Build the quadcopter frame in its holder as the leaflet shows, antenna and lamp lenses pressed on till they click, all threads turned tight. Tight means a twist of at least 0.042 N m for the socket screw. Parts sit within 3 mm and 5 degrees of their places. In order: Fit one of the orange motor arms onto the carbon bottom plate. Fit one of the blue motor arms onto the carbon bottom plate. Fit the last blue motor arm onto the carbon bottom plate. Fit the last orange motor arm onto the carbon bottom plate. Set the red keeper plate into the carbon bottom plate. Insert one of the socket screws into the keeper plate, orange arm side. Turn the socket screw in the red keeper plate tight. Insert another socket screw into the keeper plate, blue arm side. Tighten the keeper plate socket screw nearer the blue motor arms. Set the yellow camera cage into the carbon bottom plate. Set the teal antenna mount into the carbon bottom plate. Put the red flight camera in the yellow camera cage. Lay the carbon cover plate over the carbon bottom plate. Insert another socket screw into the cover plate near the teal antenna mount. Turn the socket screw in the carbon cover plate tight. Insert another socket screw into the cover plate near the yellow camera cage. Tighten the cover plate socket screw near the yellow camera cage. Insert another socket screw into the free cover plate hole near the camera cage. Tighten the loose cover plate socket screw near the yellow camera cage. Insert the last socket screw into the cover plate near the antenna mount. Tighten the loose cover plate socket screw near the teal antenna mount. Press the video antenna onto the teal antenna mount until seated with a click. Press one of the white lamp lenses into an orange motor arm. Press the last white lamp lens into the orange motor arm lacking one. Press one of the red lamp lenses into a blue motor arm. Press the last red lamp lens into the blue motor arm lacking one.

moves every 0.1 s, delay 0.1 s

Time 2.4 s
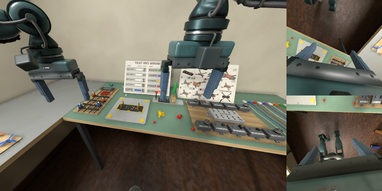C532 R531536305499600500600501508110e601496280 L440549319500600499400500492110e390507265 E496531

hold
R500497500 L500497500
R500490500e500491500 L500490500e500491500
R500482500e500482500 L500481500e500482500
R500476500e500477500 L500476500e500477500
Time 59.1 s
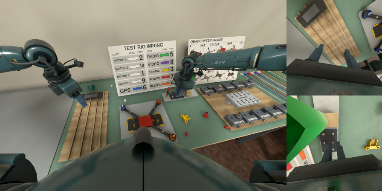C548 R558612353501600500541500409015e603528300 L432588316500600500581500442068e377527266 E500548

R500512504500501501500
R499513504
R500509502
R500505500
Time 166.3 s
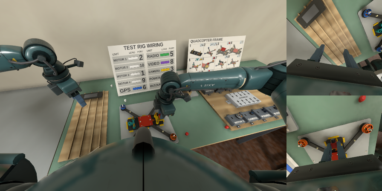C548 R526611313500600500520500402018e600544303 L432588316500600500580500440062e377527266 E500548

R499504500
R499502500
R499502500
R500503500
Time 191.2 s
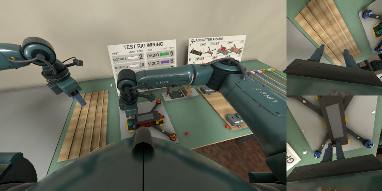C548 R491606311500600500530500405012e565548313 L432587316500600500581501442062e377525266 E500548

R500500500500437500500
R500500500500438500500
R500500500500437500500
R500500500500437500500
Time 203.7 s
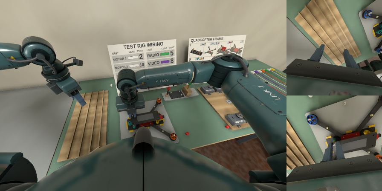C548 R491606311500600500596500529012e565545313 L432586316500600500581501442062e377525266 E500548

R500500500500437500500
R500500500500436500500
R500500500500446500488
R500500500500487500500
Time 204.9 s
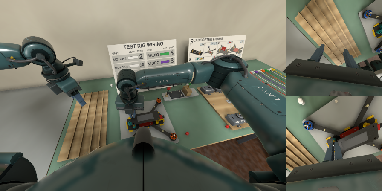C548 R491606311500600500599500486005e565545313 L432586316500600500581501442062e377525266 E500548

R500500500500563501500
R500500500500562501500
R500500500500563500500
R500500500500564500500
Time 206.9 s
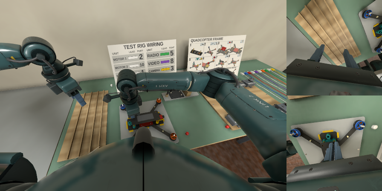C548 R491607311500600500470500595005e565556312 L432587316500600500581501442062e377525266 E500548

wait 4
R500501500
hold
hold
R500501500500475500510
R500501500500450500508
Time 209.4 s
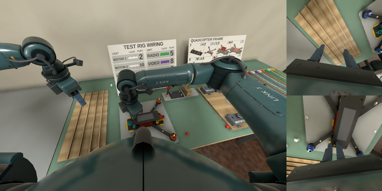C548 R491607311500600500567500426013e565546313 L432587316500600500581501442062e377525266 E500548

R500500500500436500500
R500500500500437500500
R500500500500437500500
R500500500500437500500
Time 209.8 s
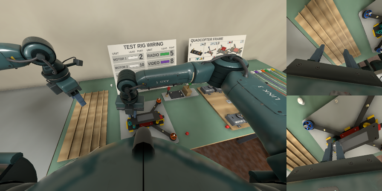C548 R491607311500600500600500507013e565545313 L432587316500600500581501442062e377525266 E500548

R500500500500437500500
R500500500500437500500
R500500500500437500500
R500500500500445500487
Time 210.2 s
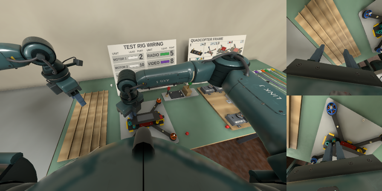C548 R491607311500600500557500582013e565544313 L432587316500600500581501442062e377525266 E500548

R500500500500487500500
R500500500500532500500
R500500500500558500500
R500500500500563500500
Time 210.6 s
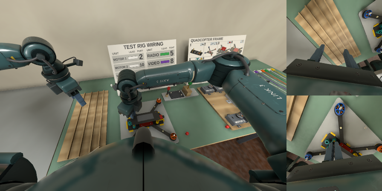C548 R491607311500600500555500583005e565544313 L432587316500600500581501442062e377525266 E500548

R500500500500564500500
R500500500500564500500
R500500500500563500500
R500500500500563500500
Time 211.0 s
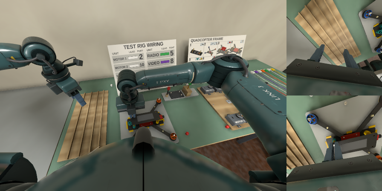C548 R491607311500600500600500508005e565545313 L432587316500600500581501442062e377525266 E500548

R500500500500563500500
R500500500500563500500
R500500500500564500500
R500500500500563501500
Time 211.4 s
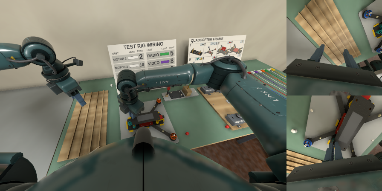C548 R491607311500600500559500420005e565547313 L432587316500600500581501442062e377525266 E500548

R500500500500562501500
R500500500500562500500e501500500
R500500500499563500500
R500500500499563500500
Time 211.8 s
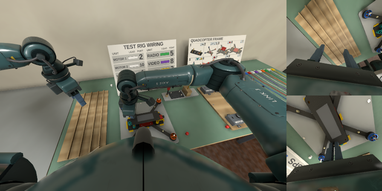C548 R491607311500600500486500401005e565548313 L432587317500600500581501442062e377525266 E500548

R500500500500563500500
R500500500500562500500
R500500500500563500500
R500500500500563500500
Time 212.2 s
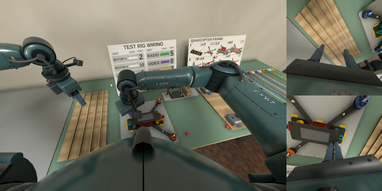C548 R491607311500600500414500449005e566550313 L432587316500600500581501442062e377525266 E500548

R500500500500563500500
R500500500500564500500
R500500500500564500500
R500500500500563501500
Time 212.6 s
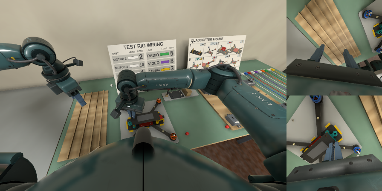C548 R491607311500600500407500536005e566553312 L432587316500600500581501442062e377525266 E500548

R500500500500563501500
R500500500500559500500
R500499500499539500500
hold
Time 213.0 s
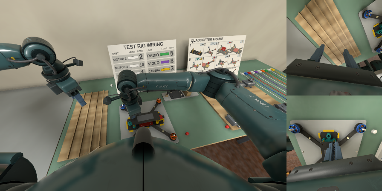C548 R491607311500600500465500594005e566556312 L432587316500600500581501442062e377525266 E500548

hold
R500500500500500500500
hold
R500499500500496500510
R500499500500475500507
R500500500501452500500
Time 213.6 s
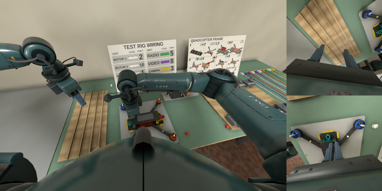C548 R491607311500600500468500595007e566556312 L432587316500600500581501442062e377525266 E500548

R500500500501440500500
R500499500500438500500
R500500500500438500500
R500500500500437500500
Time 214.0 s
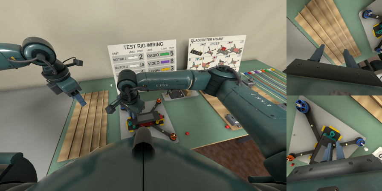C548 R491607311500600500412500547012e566553312 L432587316500600500581501442062e377525266 E500548

R500500500500437500500
R500500500501437500500
R500500500501437500500
R500500500500437500500
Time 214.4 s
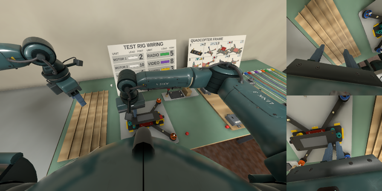C548 R491607311500600500408500460012e566551313 L432587316500600500581501442062e377525266 E500548

R500500500500437500500
R500500500500437500500
R500500500501437500500
R500500500500438500500
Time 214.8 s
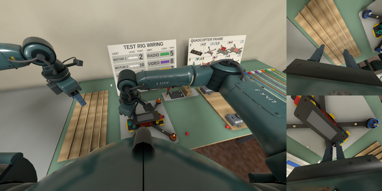C548 R491607311500600500474500403012e566548313 L432587316500600500581501442062e377525266 E500548

R500500500500437500500
R500500500500437500500
R500500500500437500500
R500500500500437500500
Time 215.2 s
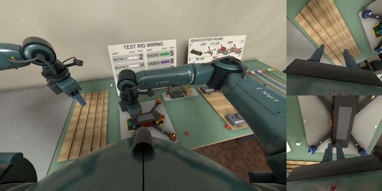C548 R491607311500600500559500419012e566547313 L432587316500600500581501442062e377525266 E500548

R500500500501437500500
R500500500501437500500
R500500500500437500500
R500500500500437500500
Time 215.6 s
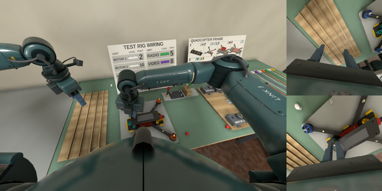C548 R491607311500600500600500506012e565545313 L432587316500600500581501442062e377525266 E500548

R500500500500437500500
R500500500500437500500
R500500500500437500500
R500500500501445500488
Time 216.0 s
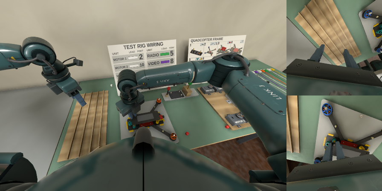C548 R491607311500600500566500575012e565544313 L432587316500600500581501442062e377525266 E500548

R500500500501487500500
R500500500500532500500
R500500500499557500500
R500500500499562500500
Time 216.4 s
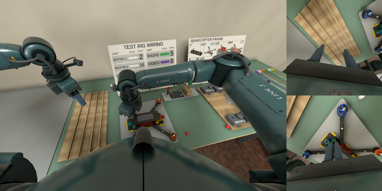C548 R491607311500600500548500588005e565544313 L432587317500600500581501442062e377525266 E500548

R500500500500564500500
R500500500500563500500
R500500500500563500500
R500500500500563500500
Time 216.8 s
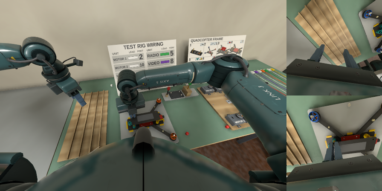C548 R491607311500600500598500518005e565545313 L432587316500600500581501442062e377525266 E500548

R500500500500563500500
R500500500500562500500
R500500500499563500500
R500500500500563501500
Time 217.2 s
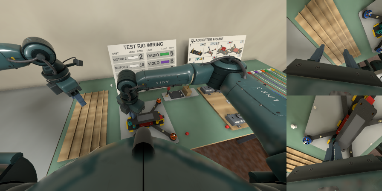C548 R491607311500600500576500435005e565547313 L432587316500600500581501442062e377525266 E500548

R500500500500563501500e501500500
R500500500500564500500
R500500500499564500500
R500500500500561500500
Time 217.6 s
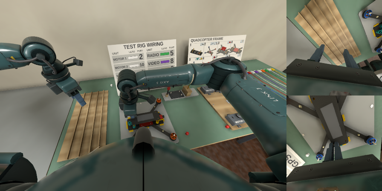C548 R491607311500600500496500400005e566547313 L432586316500600500581501442062e377525266 E500548

R500500500500547500500
R500500500500483500500
hold
hold
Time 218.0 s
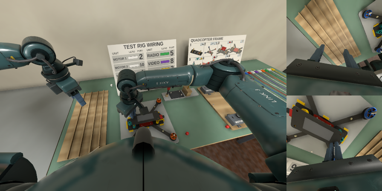C548 R491607311500600500453500412005e566548313 L432586317500600500581501442062e377525266 E500548

hold
hold
R500500500500516500500
R500500500500531500500
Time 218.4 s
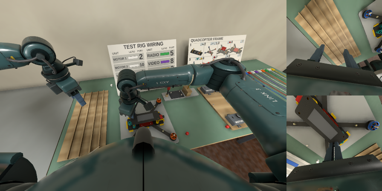C548 R491607311500600500468500405005e566548313 L432586317500600500581501442062e377525266 E500548

R500500500500539500500
R500500500500492500500
hold
hold
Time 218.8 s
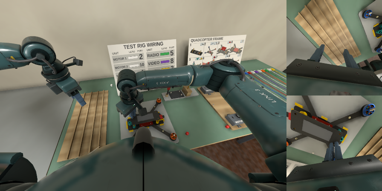C548 R491607311500600500444500417005e566548313 L432586316500600500581501442062e377525266 E500548

hold
hold
R500500500500500500510
R500500500500500500509
hold
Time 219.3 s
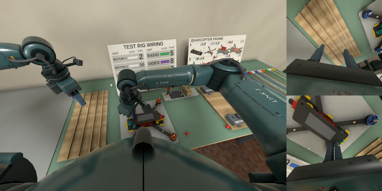C548 R491607311500600500456500410006e566548313 L432586316500600500581501442062e377525266 E500548

hold
R500499500
R500496500
R501492501
R507487506500498500500
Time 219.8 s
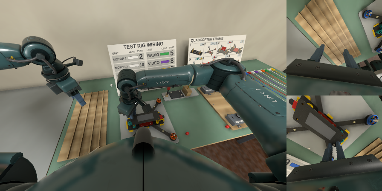C548 R491606311500600500456500410014e566548313 L432586316500600500581501442062e377525266 E500548

R516483513500495500503
R530482524500491500500
R540484533500487500500
R546485538500485500500
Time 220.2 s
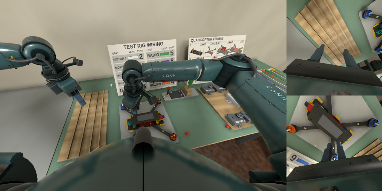C548 R499599318500600500464500407017e577543312 L432586317500600500581501442062e377525266 E500548

R546485538500485499500
R546485538500485499500
R546485538500485500500
R547485538500484500500
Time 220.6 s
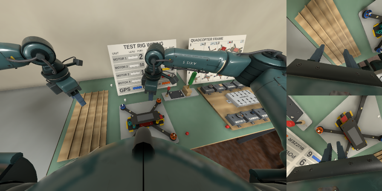C548 R516593331500600500482500402017e587541309 L432586316500600500581501442062e377525266 E500548

R546485538500484499500
R546485538501485499500
R545488537501485499500
R541499534500486500500
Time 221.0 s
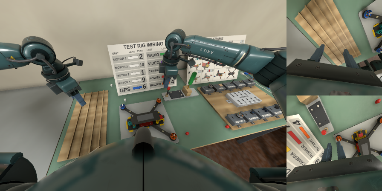C548 R535587347500600500504500400017e597538305 L432586316500600500581501442062e377525266 E500548

R533513527500489500500
R521528516500493499500
R510538508
R501543502500499500500
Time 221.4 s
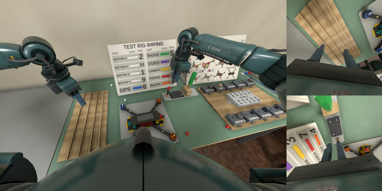C548 R549591359500600500520500402017e600540303 L432586316500600500581501442062e377525266 E500548

R499542500
R500536499
R500526499
R500514500
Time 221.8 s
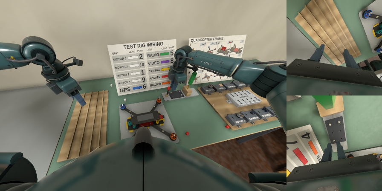C548 R549608359500600499521500402017e599548303 L432586316500600500581501442062e377525266 E500548

hold
hold
hold
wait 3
R500504500 Le500496501
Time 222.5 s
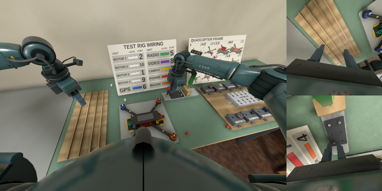C548 R549611359500600500520500402017e599549303 L432586316500600500581501442062e377525266 E500548

R499508500
R499510500500499500500
R499510500
hold
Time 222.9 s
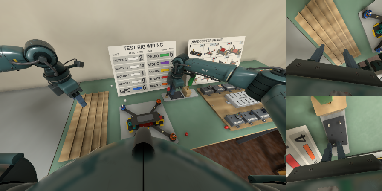C548 R549616359500600500521500402017e598551303 L432588316500600500581501442062e377526266 E500548

R500501500
hold
R500500500500500500483
hold
